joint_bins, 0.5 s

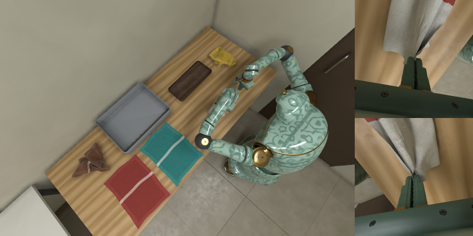R joints 129 30 -85 111 -114 119 -37, 504 -94 94, 0 0 -100, 98 -19 0, 2. L joints 124 34 -79 115 -120 128 -40, 492 120 95, 0 1 -100, -98 -22 0, 2. Torso joints 89. Base. Camera 377 616 1180, 25 -22 -94, -71 -70 -2

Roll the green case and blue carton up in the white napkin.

148 121 117 92 135 135 63 8 149 122 117 89 132 136 60 7 127 128 128 128
